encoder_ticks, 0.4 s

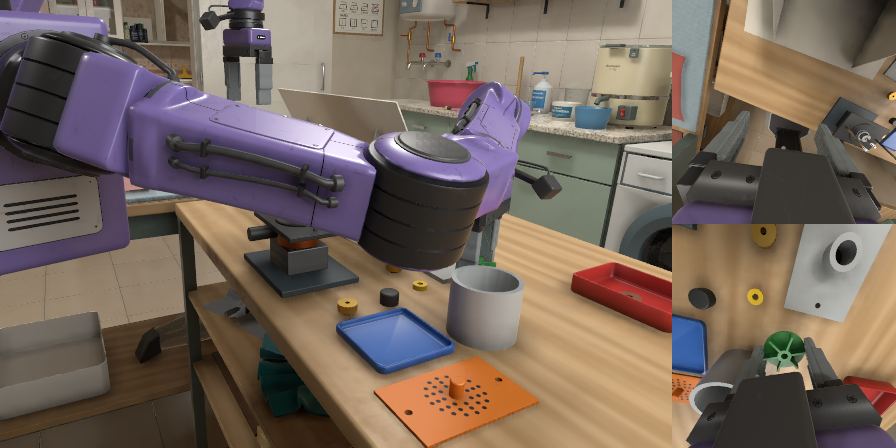R joints 66 58 118 88 -63 -119 -34, 550 -354 53, 1 0 -100, 98 19 1, 56. L joints 155 19 34 94 -3 -89 62, 491 145 259, 0 0 -100, 0 -100 0, 94. Torso joints 671. Base. Camera -65 -711 328, 65 70 -31, 74 -68 2
2800,2705,3391,3051,1336,694,1662,56,3807,2260,2438,3123,2009,1030,2748,94,671,0,0,2048

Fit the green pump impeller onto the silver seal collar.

2971,2703,3334,3200,1573,519,1952,46,3807,2260,2437,3124,2007,1033,2747,94,672,0,0,2048
